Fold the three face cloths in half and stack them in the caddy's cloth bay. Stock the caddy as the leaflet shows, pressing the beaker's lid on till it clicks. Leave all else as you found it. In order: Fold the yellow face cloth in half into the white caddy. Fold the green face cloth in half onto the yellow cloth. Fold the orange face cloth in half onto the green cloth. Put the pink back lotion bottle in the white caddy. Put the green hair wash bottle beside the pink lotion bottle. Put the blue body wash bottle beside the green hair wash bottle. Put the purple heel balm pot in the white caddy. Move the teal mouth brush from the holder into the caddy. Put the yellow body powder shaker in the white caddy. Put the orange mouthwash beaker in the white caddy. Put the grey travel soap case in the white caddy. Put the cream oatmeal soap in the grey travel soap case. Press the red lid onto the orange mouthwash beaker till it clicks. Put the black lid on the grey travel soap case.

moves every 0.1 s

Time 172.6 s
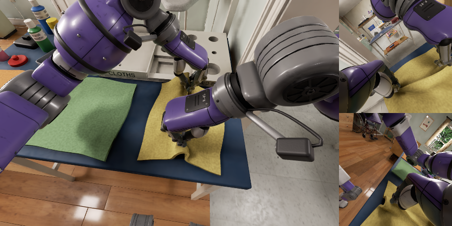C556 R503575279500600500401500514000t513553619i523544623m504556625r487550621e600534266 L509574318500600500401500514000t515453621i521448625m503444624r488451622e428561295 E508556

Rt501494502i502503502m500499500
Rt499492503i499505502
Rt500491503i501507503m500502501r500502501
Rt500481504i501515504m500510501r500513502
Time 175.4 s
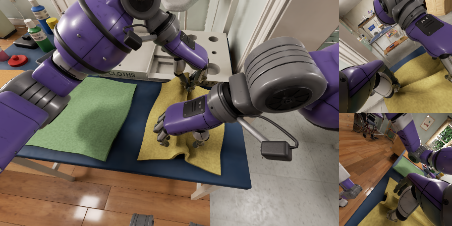C556 R503581280500600500401500513052t515513625i521580625m504580625r487581622e600538265 L509574318500600500401500514000t515453621i521448625m503444624r488451622e428561295 E508556

R500507500
hold
R500501500
hold
hold
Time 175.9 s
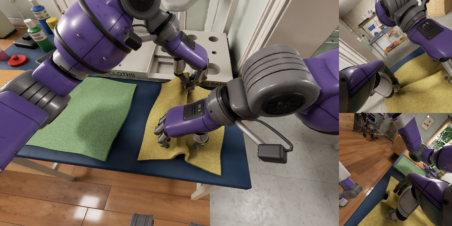C556 R503583280500600500401500513052t515513625i521580625m504580625r487581622e600539265 L509574318500600500401500514000t515453621i521448625m503444624r488451622e428561295 E508556

hold
R500501500
hold
R500502500
R500502500
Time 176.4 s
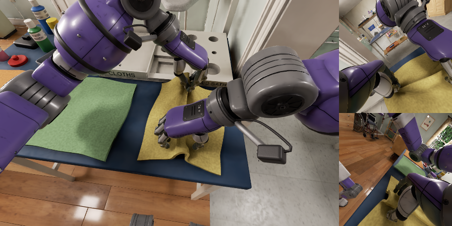C556 R503584280500600500401500513052t515513625i521580625m504580625r487581622e600539265 L509574318500600500401500514000t515453621i521448625m503444624r488451622e428561295 E508556

R500502500
R500502500
R500502500
R500502500
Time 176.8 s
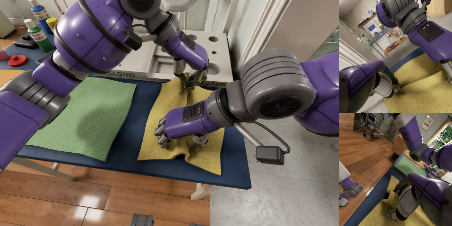C556 R503584280500600500401500513052t515513625i521580625m504580625r487581622e600540265 L509574318500600500401500514000t515453621i521448625m503444624r488451622e428561295 E508556

hold
R500501500
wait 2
R500500500t500504500i500496500m500495500r500495500
R500499500t500505500i500495500
Rm500495500r500495500
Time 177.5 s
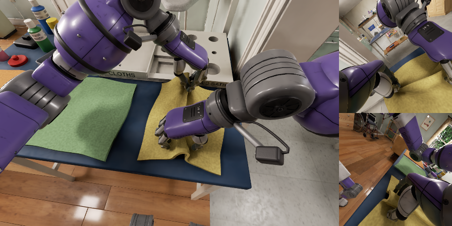C556 R503584280500600500401500513047t515515625i521577625m504577626r487577622e600540265 L509574318500600500401500514000t515453621i521448625m503444624r488451622e428561295 E508556

Rt500505500i500495500m500495500r500494500
Rt500504500i500495500m500495500r500494500
Rt500504500m500495500r500494500
Rt500504500i500496500m500494500r500494500
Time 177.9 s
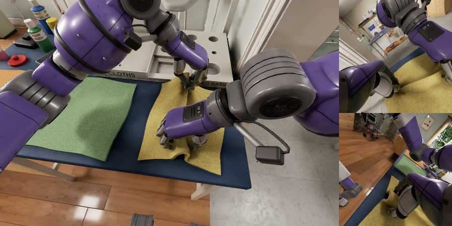C556 R503584280500600500401500513036t515520625i521572625m504571626r487570622e600540265 L509574318500600500401500514000t515453621i521448625m503444624r488451622e428561295 E508556

Rt500505500i500496500m500494500r500494500
Rt500505500i500496500m500494500r500494500
Rt500505500i500496500m500494500r500494500
Rt500505500i500495500m500494500r500494500
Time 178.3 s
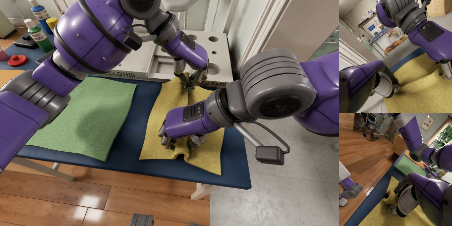C556 R503584280500600500401500513025t515526625i521567625m504565626r487563622e600540265 L509574318500600500401500514000t515453621i521448625m503444624r488451622e428561295 E508556

Rt500506499m500494499r500494500
Rt500506499i500495500m500494499r500494500
Rt500505500i500495500m500494500r500494499
Ri500495500m500495500r500494499
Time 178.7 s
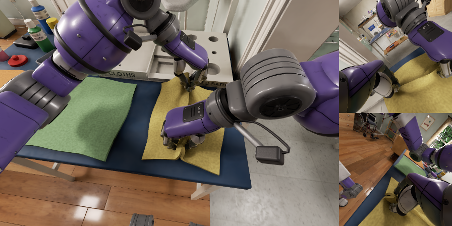C556 R503584280500600500401500513013t515531624i521561625m504558626r487555622e600540265 L509574318500600500401500514000t515453621i521448625m503444624r488451622e428561295 E508556

Rt500504500i500495500m500494500r500494500
Rt500506500i500494500m500494500r501495500
Rt500506500i500494500m500494500r501495500
Rt500507500i500493500m500493499
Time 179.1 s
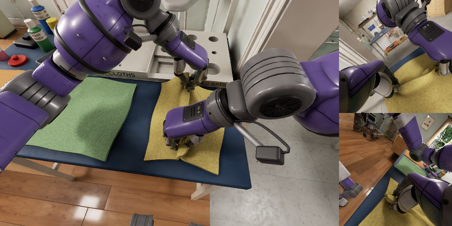C556 R503584280500600500401500513007t515533625i521557626m504554627r488549622e600540265 L509574318500600500401500514000t515453621i521448625m503444624r488451622e428561295 E508556

Rt500504499i500492499m500496498
Ri500490498
Rt501520494i499488496m501492496
Rt503533487i498482492m501488494
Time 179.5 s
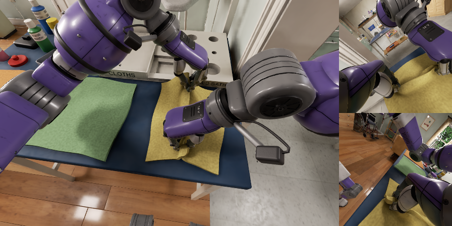C556 R503584280500600500401500513005t515533626i522553626m504552626r488547622e600540265 L509574318500600500401500514000t515453621i521448625m503444624r488451622e428561295 E508556

Rt505543480i497477489m501485493
hold
hold
hold
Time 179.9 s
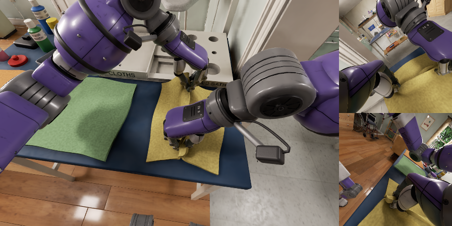C556 R503584280500600500401500513002t516535626i522553627m508551627r488548622e600540265 L509574318500600500401500514000t515453621i521448625m503444624r488451622e428561295 E508556

R500498500
R500495500
R500493500
R500492500
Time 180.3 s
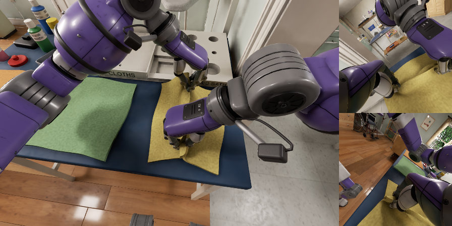C556 R503582280500600500401500513002t516536626i522553627m508551627r488548622e600539265 L509574318500600500401500514000t515453621i521448625m503444624r488451622e428561295 E508556

R500492500500501500500
R500493500
R501493500
R501492500
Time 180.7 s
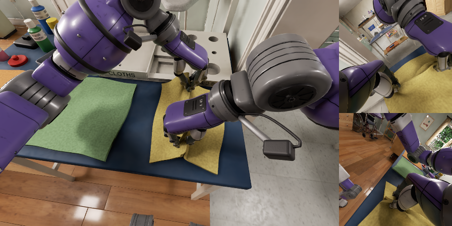C556 R504579280500600500401500514002t516536626i522553627m508552627r488548622e600537265 L509574318500600500401500514000t515453621i521448625m503444624r488451622e428561295 E508556

R500492500
R500492500
R500492500
R500493500
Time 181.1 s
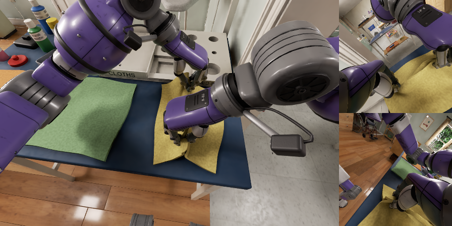C556 R504576280500600500401500514002t516536626i522553627m508552627r488548622e600535266 L509574318500600500401500514000t515453621i521448625m503444624r488451622e428561295 E508556

R500496500
hold
hold
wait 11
R500493500 L500493500
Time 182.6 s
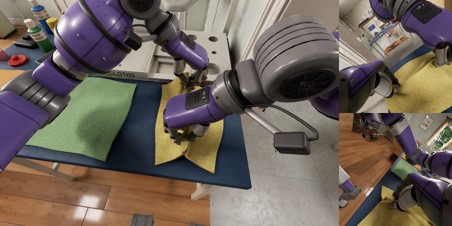C556 R504575280500600500401500514002t516536626i522553627m508552627r488548622e600535266 L509574318500600500401500514000t515453621i521448625m503444624r488451622e428561295 E508556

R500486500 L500487500
R500483500 L500483500
R500484500 L500484500
R500484500 L500484500
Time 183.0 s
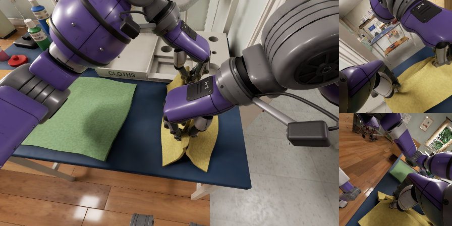C556 R504569280500600500401500514002t516536626i522553627m508552627r488548622e600532266 L509569318500600500401500514000t515453621i521448625m503444624r488451622e429558297 E508556

R500483500 L500484500499500500500
R500483500 L500484500
R500484500e500488501 L500484500
R500484500 L500484500
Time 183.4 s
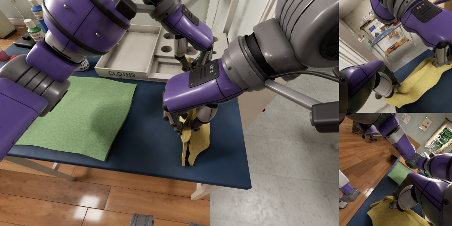C556 R504562280500600500401500514002t516536626i522553627m508552627r488548622e600528267 L509562318500600500401500514000t515453621i521448625m503444624r488451622e430554299 E508556

R500484500 L500484500
R500484500499500500500 L500484500
R500484501 L500484500
R499483501 L500484500
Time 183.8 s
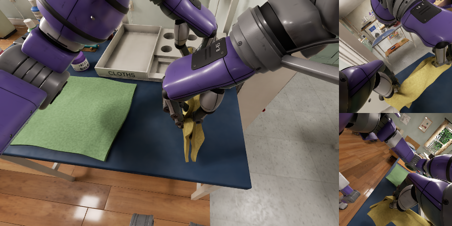C556 R504555280500600499401500514002t516536626i522553627m508552627r488548622e599524268 L509555318500600500401500514000t515453621i521448625m503444624r488451622e432550300 E508556

R500485500 L500485500
R500490500 L500490500
hold
hold
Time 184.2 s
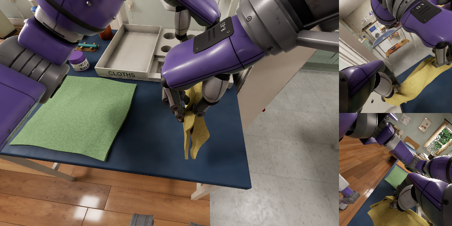C556 R504551280500600499401500514002t516536626i522553627m508551627r488548622e598522268 L509551318500600499401500514000t515453621i521448625m503444624r488451622e433548301 E508556

hold
hold
hold
hold
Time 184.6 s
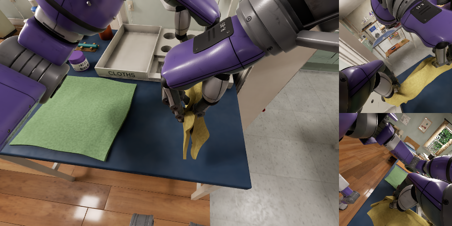C556 R504551280500600499401500514002t516536626i522553627m508551627r488548622e598522268 L509551318500600499401500514000t515453621i521448625m503444624r488451622e433548301 E508556

hold
hold
hold
hold
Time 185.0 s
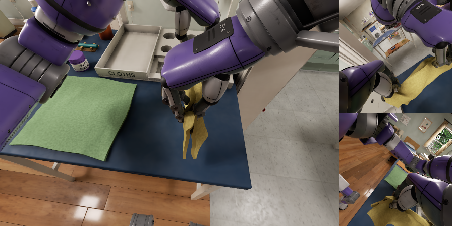C556 R504551280500600499401500514002t516536626i522553627m508551627r488548622e598522268 L509551318500600499401500514000t515453621i521448625m503444624r488451622e433548301 E508556

hold
hold
R496499509 L495499510
R491499518 L491498519
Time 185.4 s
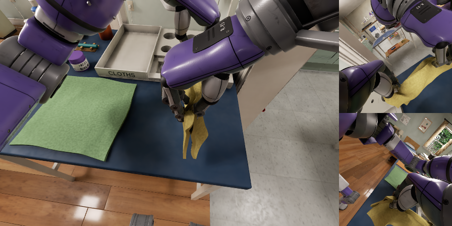C556 R503551281500600500401500514002t517536626i522553627m508551627r488548622e598522269 L509551319500600500401500514000t515453621i521448625m503444624r488451622e433547302 E508556

R488499523 L488498524
R488499523e488497511 L489498524
R489498523 L489498524
R489498522 L489498523
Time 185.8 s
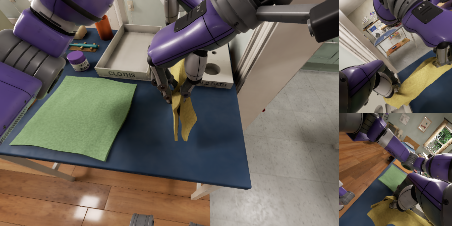C556 R499550291500600499401500514002t517536626i522553627m508551627r488548622e592521274 L504550329500600499401500514000t515453621i521448625m503444624r488451622e432545302 E508556

R489498523 L488498524501500500500
R489498523 L489498524
R489498522 L489498523
R488498522 L489498524
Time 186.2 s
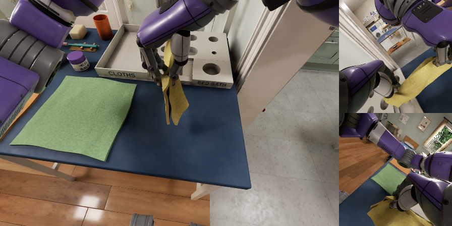C556 R494550300500600499401500514002t517536626i522553627m508551627r488548622e586521279 L499550339500600499401500514000t515453621i521448625m503444624r488451622e433541303 E508556

R488498523 L489498524
R489499522501500500500 L489498523
R489499522 L489499523501500500500
R489498523 L488498524
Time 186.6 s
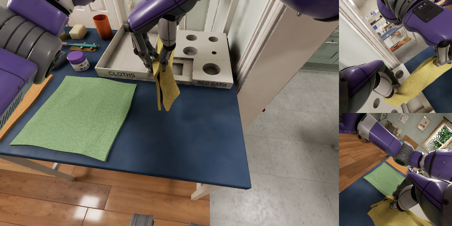C556 R489549310500600499401500514002t517536626i522553627m508551627r488548622e579521283 L495549349500600500401500514000t515453621i521448625m503444624r488451622e435537304 E508556

R488498523 L488498524
R489498521e486497506 L490498522
R493499513e490495504 L494499515
hold
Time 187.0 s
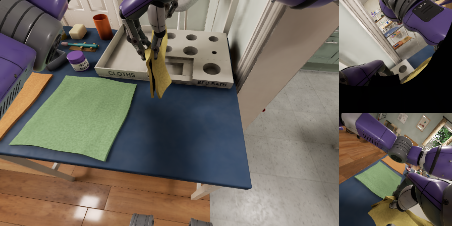C556 R485548318500600499401500513002t517536626i522553627m508551627r488548622e572520286 L491548358501600500401501514000t515453621i521448626m503444624r488451622e439531305 E508556

hold
hold
hold
B501501500
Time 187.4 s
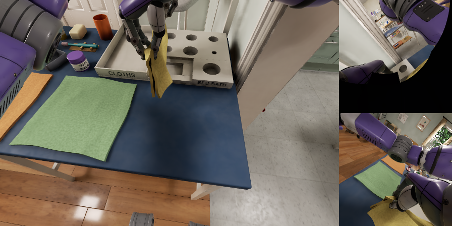C556 R485548318500600500401500514002t517536626i522553627m508551627r488548622e572520286 L491548358500600500401500514000t515453621i521448626m503444624r488451622e439530305 E508556

B503504500
B507510500
B512517500
B517523500
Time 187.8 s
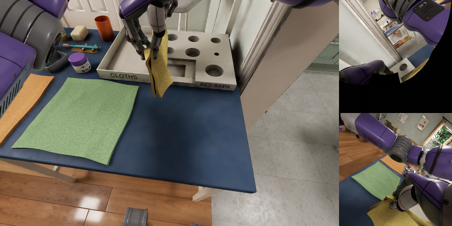C557 R487547322500600500401500514002t517536626i522553627m508551627r488548622e574519289 L493547361500600500401500514000t515453621i521448626m503444624r488451622e440529309 E508556

B520527501
B523531501
B526534500
B527536500
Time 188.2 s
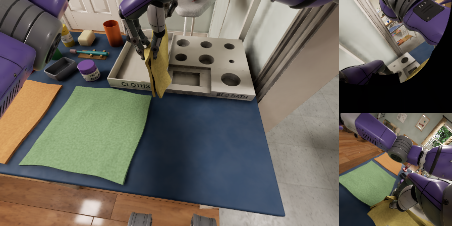C556 R487552326500600500401500513002t517536626i522553627m508551627r488548622e574523294 L492551366500600500401500513000t515453621i521448626m503444624r488451622e440534313 E508556

B527537501
B527536501
R500499499 B526536500
B524533500
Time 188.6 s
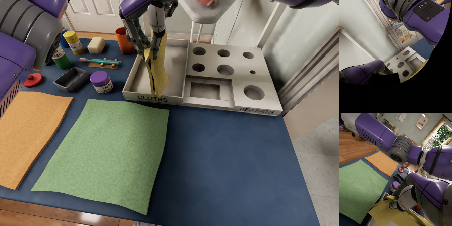C556 R487549323500600500401500513002t517536626i522553627m508551627r488548622e574521292 L492549363500600500401500513000t515453621i521448626m503444624r488451622e440531310 E508556

B522530500
B519525501
B515520500
B511515500
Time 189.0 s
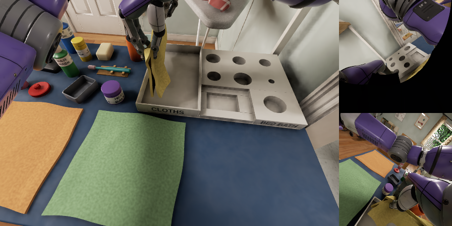C556 R484546325500600500401500513002t517536626i522553627m508551627r488548622e572518293 L489546364500600500401500513000t515453621i521448626m503444624r488451622e438528311 E508556

B506509500
hold
hold
hold
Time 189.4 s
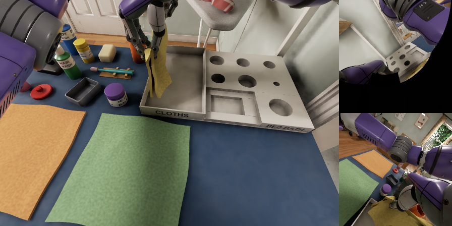C556 R489547322500600500401500512002t517536626i522553627m508551627r488548622e577519290 L494547361500600500401500512000t515453621i521448626m503444624r488451622e443530308 E508556

hold
hold
L500500500
hold
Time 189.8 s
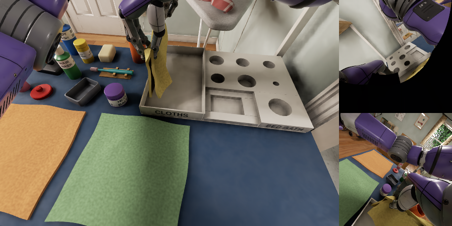C556 R489547322500600500401500512002t517536626i522553627m508551627r488548622e577519291 L494547362500600500401500512000t515453621i521448626m503444624r488451622e443530308 E508556

hold
hold
hold
hold
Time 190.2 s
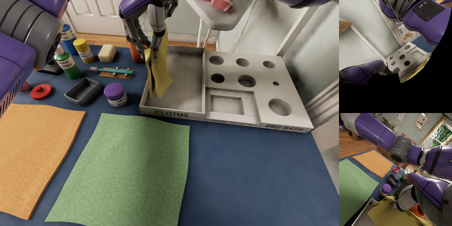C556 R489547322500600500401500512002t517536626i522553627m508551627r488548622e577519291 L494547361500600500401500512000t515453621i521448626m503444624r488451622e443530308 E508556

hold
hold
hold
hold
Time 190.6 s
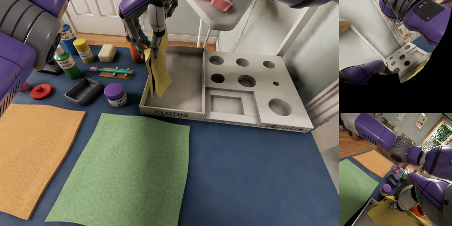C556 R489547322500600500401500512002t517536626i522553627m508551627r488548622e577519291 L494547361500600500401500512000t515453621i521448626m503444624r488451622e443530308 E508556

hold
hold
hold
hold
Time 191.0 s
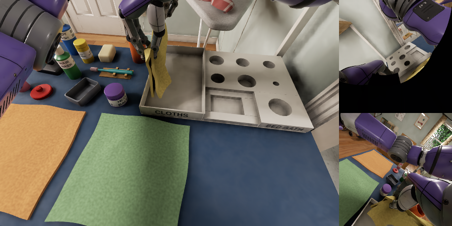C556 R489547322500600500401500512002t517536626i522553627m508551627r488548622e577519291 L494547362500600500401500512000t515453621i521448626m503444624r488451622e443530308 E508556

hold
hold
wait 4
R510500499 L510500499
R520500498 L519500498
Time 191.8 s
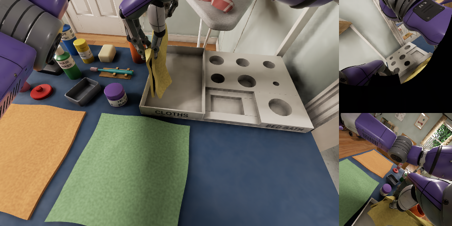C556 R490547322500600500401500512002t517536626i522553627m508551627r488548622e578519290 L495547361500600500401500512000t515453621i521448626m503444624r488451622e443530308 E508556

R525500497 L525500497
R525500497 L525501497
R523500498 L524501497
R524501498 L524500497
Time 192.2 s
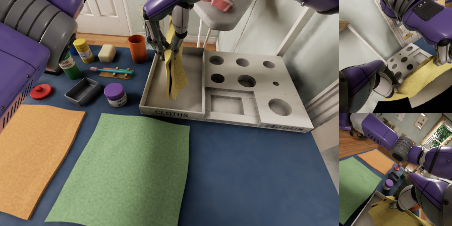C556 R500547321500600500401500512002t517536626i522553627m508551627r488548622e586521286 L505547360500600500401500512000t515453621i521448626m503444624r488451622e449529309 E508556

R525501498 L524500497
R524500497e517500489 L524500497
R523500497e516499489 L524501497
R523500497e518500487 L524501497
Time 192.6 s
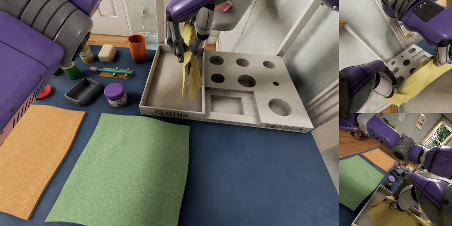C556 R510548320500600500401500512002t517536626i522553627m508552627r488548622e593522282 L515548359500600500401500512000t515453621i521448626m503444624r488451622e456528309 E508556

R522501498 L522502497
R520502498 L520502498
R516505499 L516505498
R511507499 L511507498
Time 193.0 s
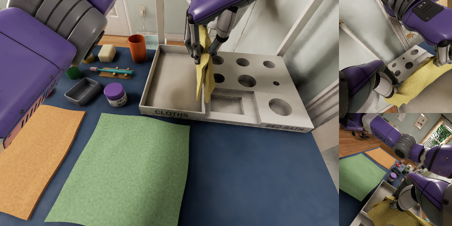C556 R519549319500600500401500512002t517536626i522553627m508552627r488548622e599523277 L524548358500600500401500512000t515453621i521448625m503444624r488451622e462527308 E508556

R507510499 L507510499
R504511499 L504510500
R502511500 L502510500
R500511500 L500511500
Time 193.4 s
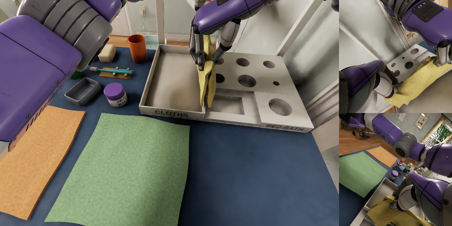C556 R521553319500600500401500512002t517536626i522553627m508552627r488548622e600526276 L526552358500600500401500512000t515453621i521448625m503444624r488451622e463530308 E508556

R499511500 L499512500
R499510500 L499511500
R498510500 L498509500
R497510500 L497510501
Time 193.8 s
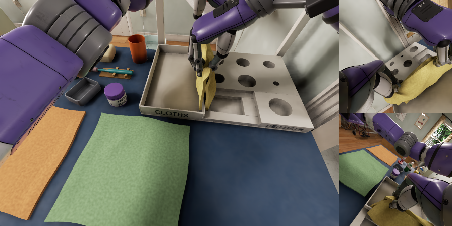C556 R520557319500600500401500512002t517536626i522553627m508552627r488548622e601528276 L525557358500600500401500512000t515453621i521448625m503444624r488451622e462533308 E508556

R496509501 L496509501
R495507501 L495508501
R494506501 L494506501
R493507500 L493506501
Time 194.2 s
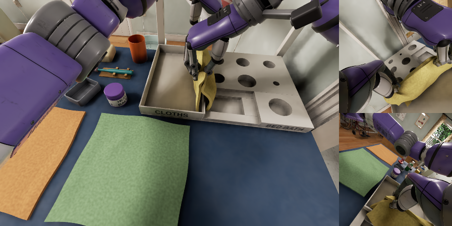C556 R518560319500600500401500512002t517536626i522553627m508551627r488548622e599530277 L523560358500600500401500512000t515453621i521448625m503444624r488451622e460536308 E508556

R493506501 L493506501
R493506501 L493506501
R493505501 L493505501
R493505501 L493505501
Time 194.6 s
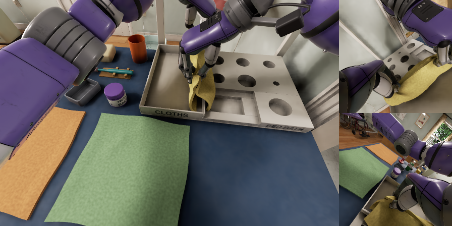C556 R515563319500600500401500512002t517536626i522553627m508551627r488548622e598531278 L520563358500600500401500512000t515453621i521448625m503444624r488451622e457538308 E508556

R493504501 L493505501
R494505500 L493505501
R493505500e497499502 L493505501
R493505501 L493505501
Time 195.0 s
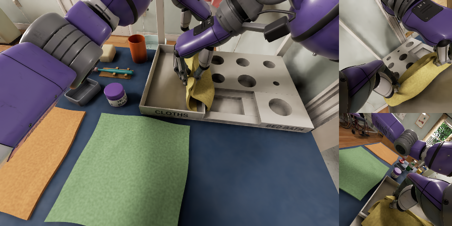C556 R513565320500600500401500512002t517536626i522553627m508551627r488548622e596531279 L517565359500600500401500512000t515453621i521448625m503444624r488451622e455540308 E508556

R492504501 L493505501
R493505501 L493505501
R493505501 L493504501
R493505501 L493505501
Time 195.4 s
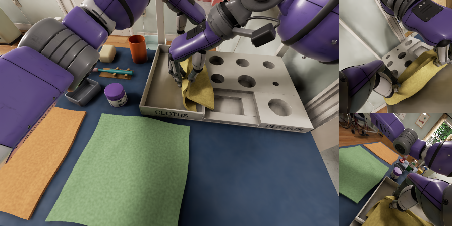C556 R509567320500600500401500512002t517536626i522553627m508551627r488548622e594532281 L515567359500600500401500512000t515453621i521448625m503444624r488451622e453541307 E508556

R493505501 L493505501
R493506501 L493506501
R493506501 L493506501
R493505501 L493506501
